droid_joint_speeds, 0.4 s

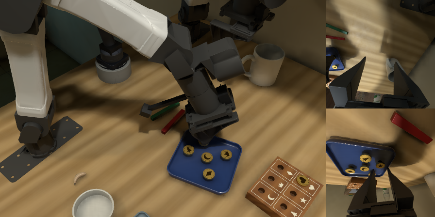R joints 39 11 113 29 91 0, 351 -63 39, 35 28 -89, -63 77 -1, 33. L joints 32 4 93 85 91 32, 254 154 154, -2 4 -100, 1 100 4, 75. Camera 555 -460 582, -43 54 -72, 78 63 0

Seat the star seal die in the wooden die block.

[0.00, 0.03, 0.03, -0.06, 0.00, 0.00, 0.56, 0.00, 0.00, 0.00, 0.00, 0.00, 0.00, 0.00]
